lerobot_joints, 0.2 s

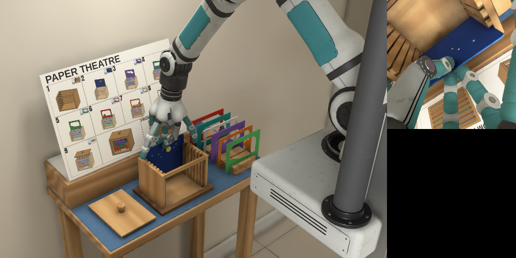R joints -14 37 107 13 30 1, 576 155 953, 7 13 -99, 100 3 7, 0, tips 0 -8 147, 94 -30 143, 6 6 149, -6 6 149, -94 -30 143. Torso joints 786. Base. Camera -448 849 1757, 67 -53 -52, -61 -79 1
{"j1.pos": -13.6, "j2.pos": 37.5, "j3.pos": 107.0, "j4.pos": 12.6, "j5.pos": 30.5, "j6.pos": 0.8, "grip.pos": 0, "thumb_x.pos": 0.0, "thumb_y.pos": -7.6, "thumb_z.pos": 147.2, "index_x.pos": 93.7, "index_y.pos": -30.3, "index_z.pos": 142.8, "middle_x.pos": 6.1, "middle_y.pos": 6.0, "middle_z.pos": 148.6, "ring_x.pos": -6.1, "ring_y.pos": 6.0, "ring_z.pos": 148.5, "little_x.pos": -93.6, "little_y.pos": -30.2, "little_z.pos": 142.8, "t1.pos": 785.7, "forward.pos": 0.0, "left.pos": 0.0, "turn_left.pos": 0.0}

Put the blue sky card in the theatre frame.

{"j1.pos": -13.6, "j2.pos": 38.2, "j3.pos": 107.0, "j4.pos": 12.9, "j5.pos": 29.7, "j6.pos": 0.5, "grip.pos": 0, "thumb_x.pos": 0.0, "thumb_y.pos": -1.1, "thumb_z.pos": 143.8, "index_x.pos": 93.3, "index_y.pos": -30.2, "index_z.pos": 143.0, "middle_x.pos": 0.1, "middle_y.pos": 0.0, "middle_z.pos": 143.6, "ring_x.pos": -0.1, "ring_y.pos": 0.0, "ring_z.pos": 143.5, "little_x.pos": -93.3, "little_y.pos": -30.2, "little_z.pos": 143.0, "t1.pos": 785.7, "forward.pos": -0.1, "left.pos": 0.0, "turn_left.pos": 0.0}
